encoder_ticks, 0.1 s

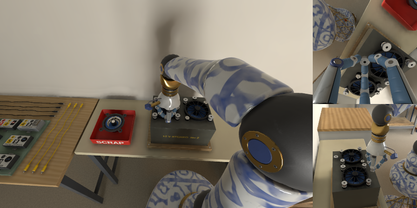R joints -17 1 4 112 0 67 17, 391 127 238, 1 0 -100, 100 6 1, 19, tips 0 -18 146, 16 9 146, -14 8 146. Torso joints 487. Base. Camera 19 155 711, 69 4 -73, 5 -100 0
1852,2057,2089,3326,2048,2805,2247,19,0,-18,146,16,9,146,-14,8,146,487,0,0,2048

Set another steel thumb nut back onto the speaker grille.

1863,2054,2084,3315,2050,2819,2002,4,0,-8,142,3,2,140,-1,1,139,487,0,0,2048
